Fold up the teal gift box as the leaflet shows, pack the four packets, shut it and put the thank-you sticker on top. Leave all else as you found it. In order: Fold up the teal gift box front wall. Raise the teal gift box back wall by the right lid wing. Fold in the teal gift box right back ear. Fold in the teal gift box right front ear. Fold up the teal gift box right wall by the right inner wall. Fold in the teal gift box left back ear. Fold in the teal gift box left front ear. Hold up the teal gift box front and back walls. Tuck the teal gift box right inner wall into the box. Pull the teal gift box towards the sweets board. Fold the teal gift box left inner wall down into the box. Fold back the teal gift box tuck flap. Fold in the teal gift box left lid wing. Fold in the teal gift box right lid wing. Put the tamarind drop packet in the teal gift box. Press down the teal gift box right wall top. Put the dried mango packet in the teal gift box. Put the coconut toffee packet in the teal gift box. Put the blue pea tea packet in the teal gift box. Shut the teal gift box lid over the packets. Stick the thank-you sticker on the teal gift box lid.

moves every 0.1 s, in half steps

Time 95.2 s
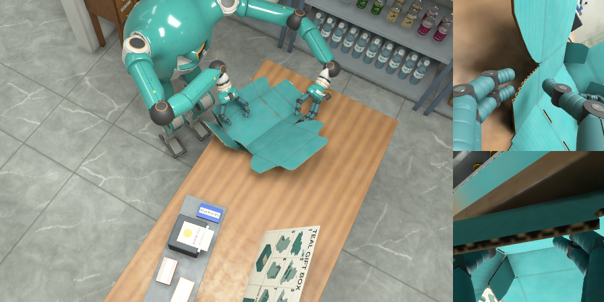C564 R524887482538580453585491552060t500461645i512538646m488538647e451836455 L589881482447543427428432513033t500525645i512476647m488476647e590856593

L471492539
L480484530500500500500
L481476515
L475468510
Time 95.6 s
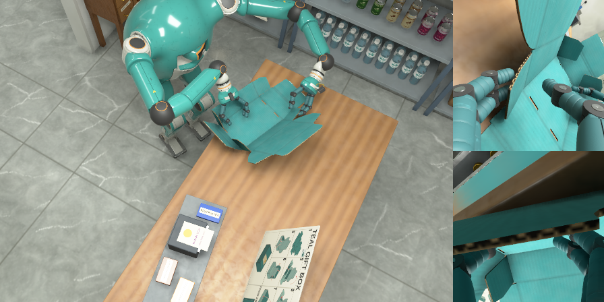C564 R524887482538580453585491552060t500461645i512538646m488538647e451836455 L584877489448543426427432512034t500525645i512476647m488474647e591853603

L467464504
L458466495500502500500m500503499
L449474486e502478496
L445484477m500504499
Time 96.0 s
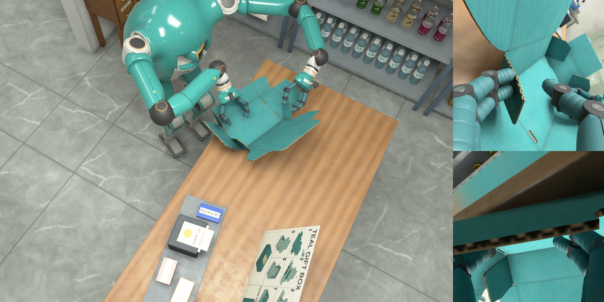C564 R524887482538580453585491552060t500461645i512538646m488538647e451836455 L575870488447543427427433513034t500525645i512475647m488474647e591849605

L447498471
L453510465500502500500m500501500
L460520464m500499500
L471526465502502501500i500502500
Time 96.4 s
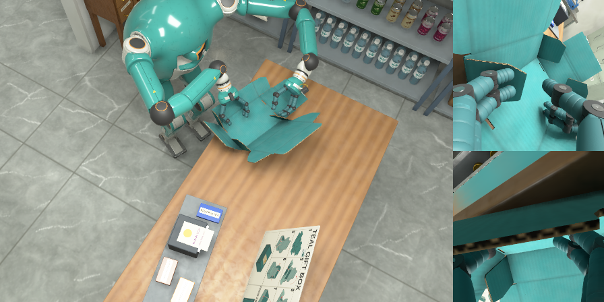C564 R524887482538580453585491552060t500461645i512538646m488538647e451836455 L564871482447543427427433513033t500525645i512475647m488477646e591849599

Ri500504502 L482526473
L489522481
L495518493
Ri500504501 L497514501
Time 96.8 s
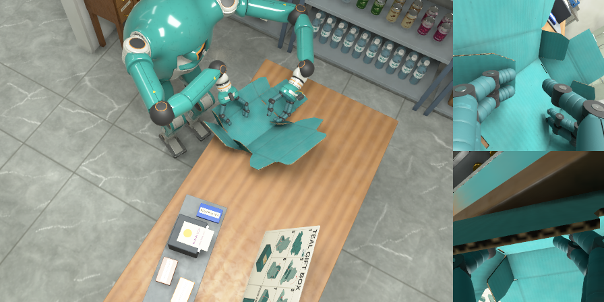C564 R524886482538580454585490553060t500461645i512538647m488538647e451836455 L561875478446543428428432514032t500525645i512477646m488476646e590852595

L504500513i500499500
L515482532i500498500
Rt500502501 L529476544
L545484549e503482553
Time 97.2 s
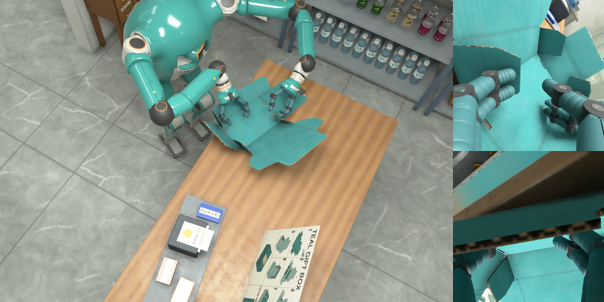C564 R524887482538580454585490553060t500461645i512538647m488538647e451836455 L563873484447543427427433513033t500525645i512476646m488476646e591850601

L555494555499500502500e501486552
L565498562
L570500566500500500500
L571500569
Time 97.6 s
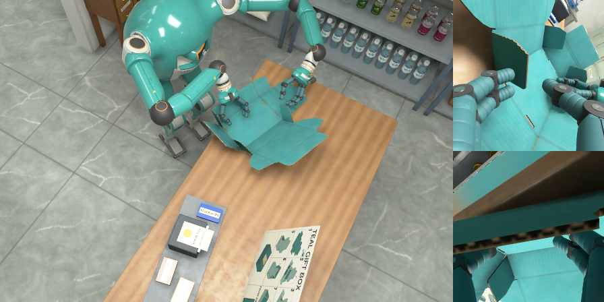C564 R524886482538580453585491552060t500461646i512538647m488538647e451836455 L574872496447543427428432513033t500525645i512475646m488476646e591847613

Rt500502500 L561506571497504496500e493502550
L543512571492512489500e491516545
L515518568485522481500e489528544
L486524560479532471500e488530541
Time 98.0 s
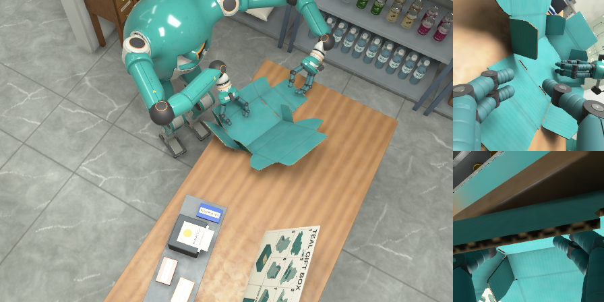C564 R524886482538580453585491552060t500461646i512538647m488538647e451836455 L585873512445543428425438520033t500525645i512475646m488476646e588850624

L474524543479528474500
L485508517488514487500
hold
hold
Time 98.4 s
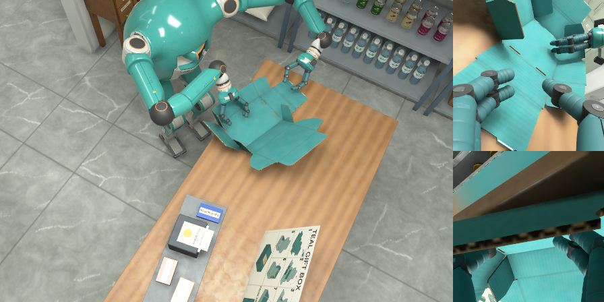C564 R524886482538580453585490552060t500461646i512538647m488538647e451836455 L581876520441543432421452539033t500525645i512475646m488476646e587852629

Rt500501500 L504504497502500501500
L493508510495508493500
L475518532484524479500
L462526548476534468500
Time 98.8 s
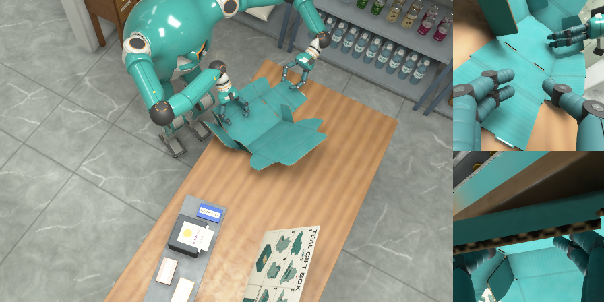C564 R524887482538580454585490553060t500461645i512538647m488538647e451836455 L578878523439544435421461547033t500525645i512475646m488476646e586852631

L458528553472536466500
L455528549474536467500
L453526541476536468500
L452520521479530474500
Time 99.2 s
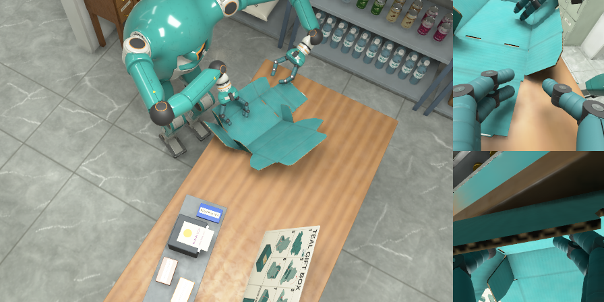C564 R524887482538580453585490553060t500461645i512538647m488538647e451836455 L569883533435548442429488570033t500525645i512475646m488476646e583852638

L454510490489516486500e502502496
L456504467
Ri500504501 L458502459
L478500460
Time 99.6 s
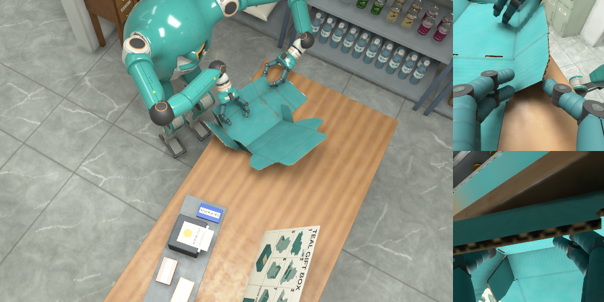C564 R524887482538580454585490553060t500461645i512538647m488538647e451836455 L557885529433551445436500577033t500525645i512475646m488476646e585854635

Rt500501501 L511492465
L527486469
L524484474
L515478474
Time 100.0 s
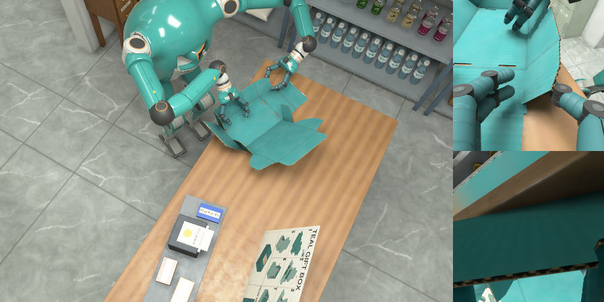C564 R524887482538580453585491552060t500461646i512538647m488538647e451836455 L560882523433550445436500577034t500526645i512475646m488476646e587857628

L510472467
L501470458t500499500
L492470449
L481478448
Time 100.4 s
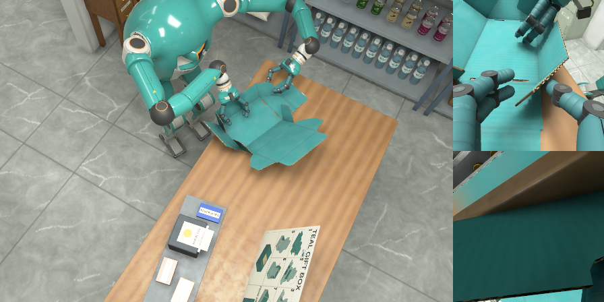C564 R524886482538580453585491552060t500461646i512538647m488538647e451836455 L560875514433550445437500577034t500526645i512475646m488476646e589858619

L472488448t500499500
Rt500501500 L463498450e504506457
L457510456
L458520468
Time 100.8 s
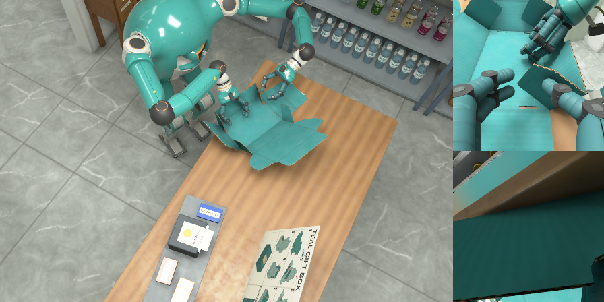C564 R524887482538580453585491552060t500461646i512538647m488538647e451836455 L554874505433551445437500577033t500525645i512475646m488476646e590860609

L462524478
L471524487
L482522491
L492518494
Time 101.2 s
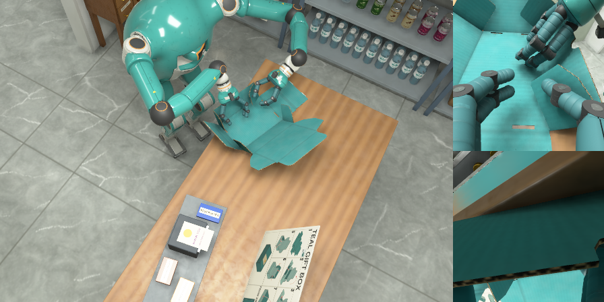C564 R524887482538580453585490552060t500461645i512538647m488538647e451836455 L546878501433550445436500577032t500525645i512475646m488476646e589863606

L501512494t500501500
L517502497
L539486502
L556480513
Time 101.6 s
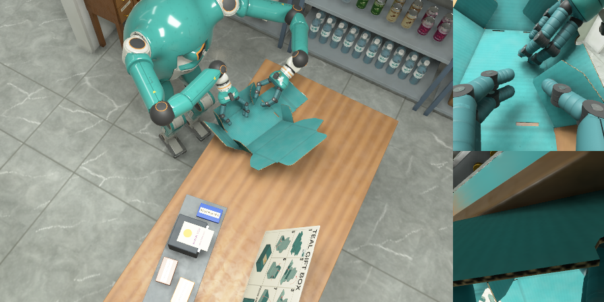C564 R524887482538580453585490552060t500461645i512538647m488538647e451836455 L548879500433550445436500577032t500525645i512475646m488476646e589863606

L563484527
L558496540
Rt500500501 L549506549e498484548
L553504556e497480555
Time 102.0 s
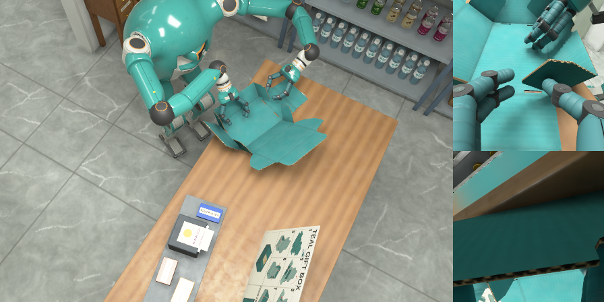C564 R524887482538580453585490552060t500461645i512538647m488538647e451836455 L561877509433550445436500577033t500525645i512475646m488476646e589860614

L568490561e496474552
L559486547
L531492522
hold
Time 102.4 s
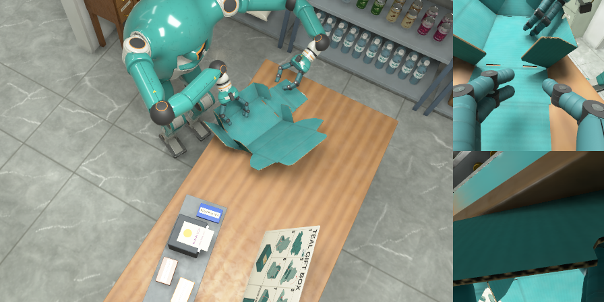C564 R524886482538580453585491552060t500461646i512538647m488538647e451836455 L572875519434550445436500577033t500525645i512475646m488476646e588856622

L502502496
hold
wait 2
L502504496
Rt500500499
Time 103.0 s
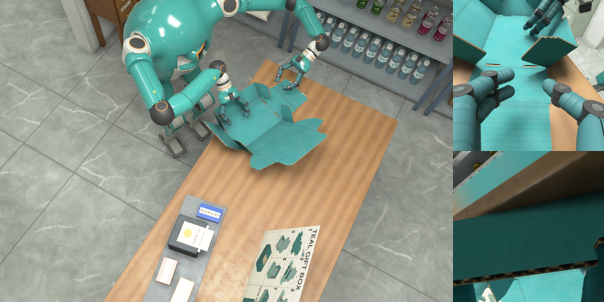C564 R524886482538580453585491552060t500461646i512538647m488538647e451836455 L572875519433550445436500577033t500525645i512475646m488476646e588856622

Rt500500499
hold
Rt500500501
Lt500501500
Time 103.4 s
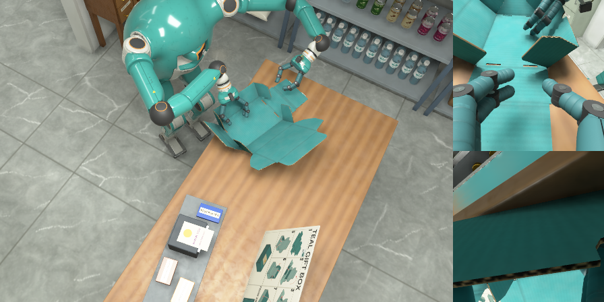C564 R524887482538580454584490553060t500461645i512538646m488538647e451836454 L572875519433550445436500577033t500525645i512475646m488476646e588856622

Ri500505501 Lt500512503i500488503m500488503
Rt500500501 Lt500540501i500462501m500462501
Lt500560491i500438491m500438491
Lt500557481i500440482m500440482
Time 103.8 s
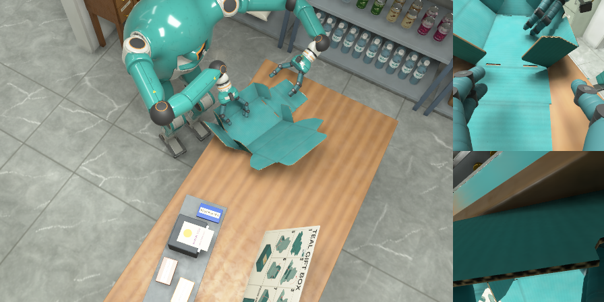C564 R524887482538580453585491552060t500461645i512538646m488538647e451836455 L572875519433550445436500577126t500573644i512428646m488428646e588856622

Lt500538480i500462483m500463484
Ri500504501 Lt500520485i500479486m500479486
Lt500509493
hold
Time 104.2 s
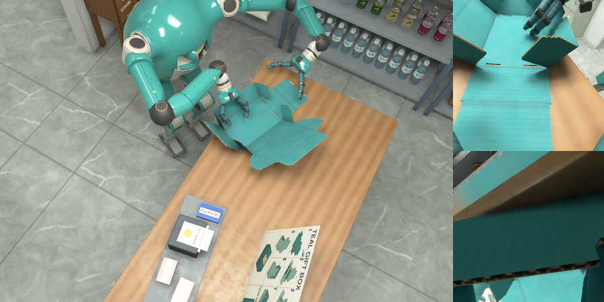C564 R524887482538580453585491552060t500461645i512538646m488538647e451836455 L572875519433550445436500577126t500601627i512399629m488400630e588856622

hold
L516520459494508508500t500501499
R501520498 L531540421490516515500
R501520498 L531550406489520517500
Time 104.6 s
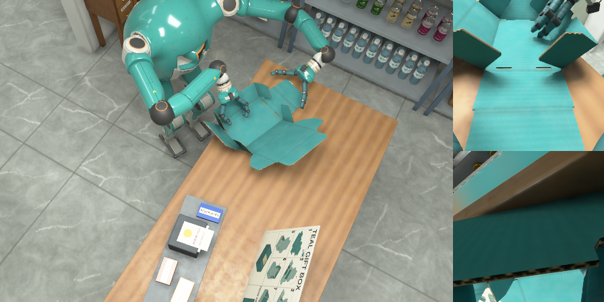C564 R524887482538580453585491552060t500461645i512538646m488538647e451836455 L576880509426543448443499582126t500602626i512398629m488400630e589864610

L529546411489516517500
L513538421491512513500
L498524432494508508500
L487512442
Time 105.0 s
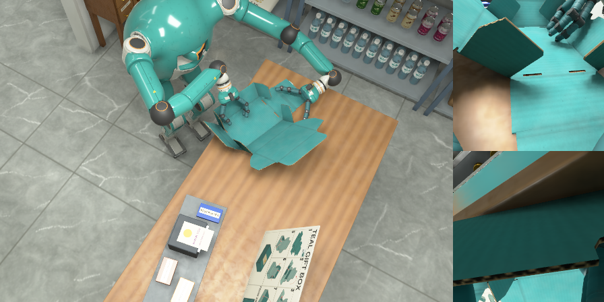C564 R524887482538580453585491552060t500461645i512538646m488538647e451836455 L577887493418533453450500587126t500602626i512398629m488400630e585870584

Rt500499501 L482504451
L479502456
L479502456
L487502469
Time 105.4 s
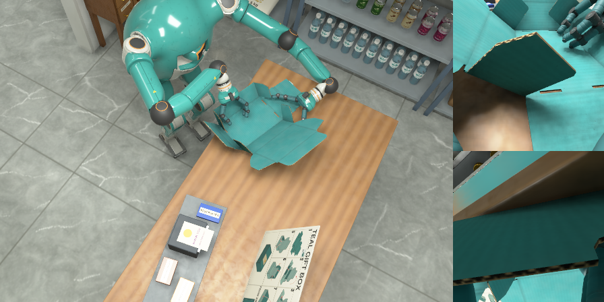C564 R524887482538580453585491552060t500461646i512538646m488538647e451836455 L573887485418533453450500587126t500602626i512398629m488400630e582870576

hold
hold
hold
hold
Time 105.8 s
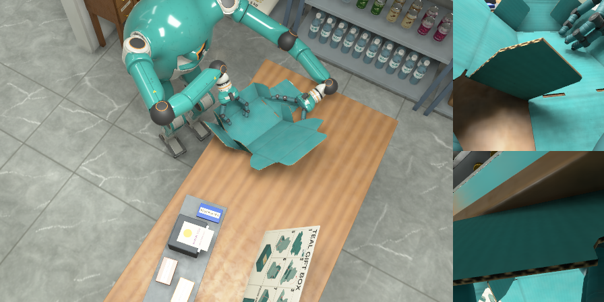C564 R524886482538580453585491552060t500461646i512538647m488538647e451836455 L573887483418533453450500586126t500602626i512398629m488400630e581870574

L491502513501500498500e512500526
L479502528504500497500
L476502535504500497500
L475500532502502496500
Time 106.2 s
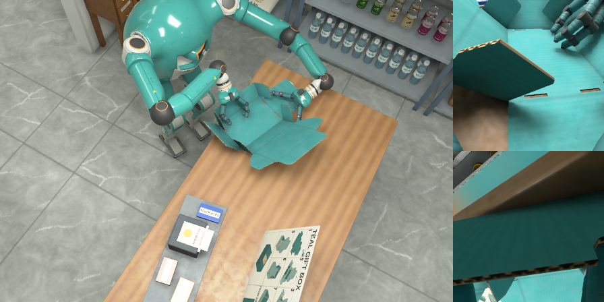C564 R524886482538580453585491552060t500461646i512538647m488538647e451836455 L569887488419536453450500586126t500602626i512398629m488400630e584871583

Rt500498500 L475498532502502496500
L475500532502502496500
L476502530499500497500
Ri500504501 L477502529
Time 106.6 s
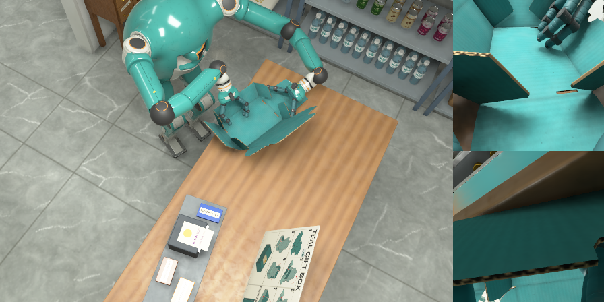C564 R524887482538580453585491552060t500461645i512538646m488538647e451836455 L563886496420538453450501586126t500602626i512397628m488400630e586872593

L479502528496500500500
L484504523493498501500
L487504512495496502500i500501501
L491502500497492501500
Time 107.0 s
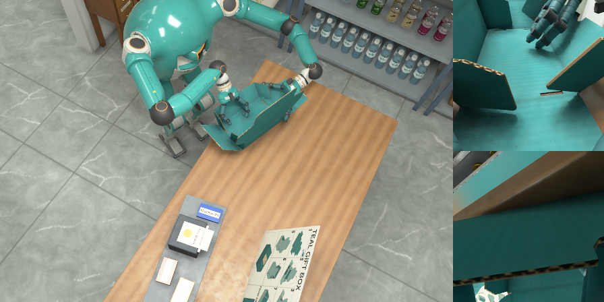C564 R524887482538580453585490552060t500461645i512538646m488538647e451836455 L559887500422536449447504585126t500602626i512396627m488400630e586874600

L491502491500488500500
L489502490500484500500i500502502
L487502489500482500500i500503502e502496523
Rt500499501 L487502489500484500500t500496504i500502502m500505503e502494519
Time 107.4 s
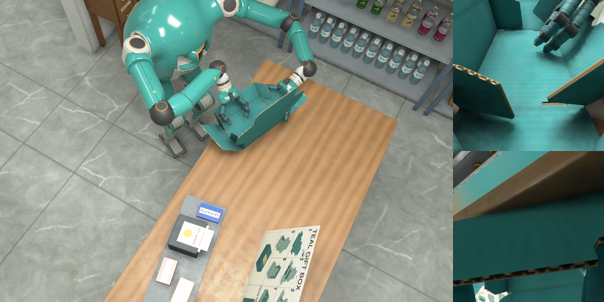C564 R524887482538580453585490552060t500461645i512538646m488538647e451836455 L557887498429536440437504577126t500602626i512397628m488400630e586874605

Lt500488510i500502501m500513508e502498510
R499520497504500504500 L497500496499498502500t500488510i500501501m500513509
R500520496513498511500 L502498496501500503500t500496503i500504503m500501501
R498520495522496518500 L504496496504502502500t500499500i500504504m500501501
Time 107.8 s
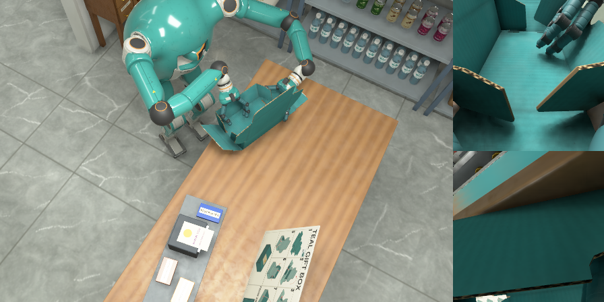C564 R525886482536582456585491552060t500461646i512538646m488538647e451836454 L557886497430535438435504576126t500594633i512398629m488405634e586874607

R499522493527498522500 L504496496504502502500t500497502i500509506m500506503
R500522496528498525500 L506496496503500504500t500495503m500507504
R499522497525498522500 L506494496503500504500i500507504
R498522499521498520500i500502502 L506494496504500502500t500494504i500505503m500506503
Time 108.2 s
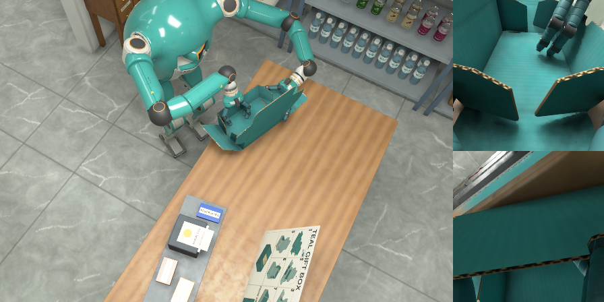C564 R525886481522594474585494552060t500462646i512540646m488538647e450836454 L558885497429535439435501576126t500592634i512405633m488410636e586873606

R498522499518498518500t500497500 L505496498t500494504i500504503m500506503
R497522501516498517500 L506496501t500493504i500504502m500506503
R495522502513498513500 Lt500493504i500504502m500506503
R495522502508498511500t500497500i500501501 L506498501t500493504i500504503m500507504
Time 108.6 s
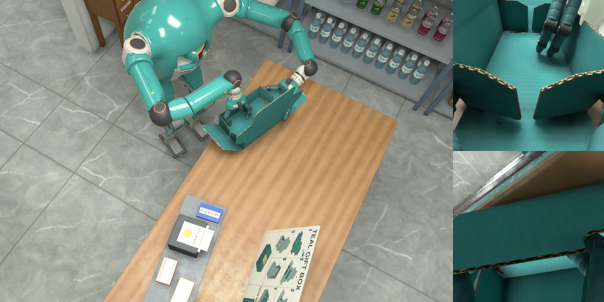C564 R525887481516597484586494551060t500461645i512539647m488538647e451837454 L559885497429536439435500576126t500588636i512408635m488413638e586873605

R495522502506498510500i500501501 Lt500493504i500505503m500508504
Lt500492505i500506503m500509505
R494522504501498507500 Lt500491505i500506503m500510505
R494514504 Lt500490505i500505502m500511505
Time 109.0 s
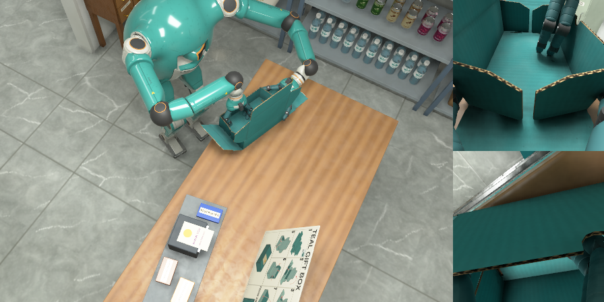C564 R525887480514598487586495551061t500461645i512539647m488538647e451837454 L559885497429536439435500576126t500586638i512413638m488416640e586873605

R495478502493500501500i500500502 Lt500489505i500505502m500512505
R497436501487500496500e502456505 Lt500488506m500513506
R502400501487498494500t500501500i500498500e500434509 L500500500t500487506m500514506
R496396503i500498499 Li500504502m500516506
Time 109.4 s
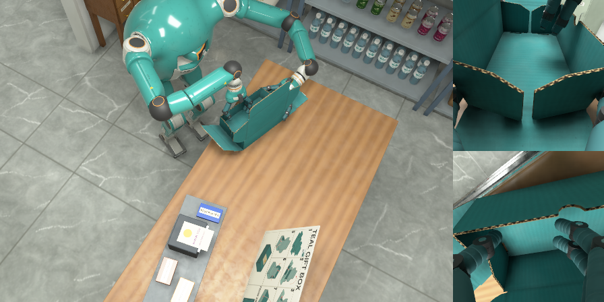C564 R525871481517597480585496552062t500459646i512539648m488538647e451829455 L559885497429536439435500576126t500584639i512415638m488416640e586873605

R492398498t500502500 Lt500486506m500517507
R485404490i500500499e484440510 Li500505503m500519507
R466420470i500500499e456436503 Lt500485507i500506503
R449436450500502500500 Lt500484507m500521508
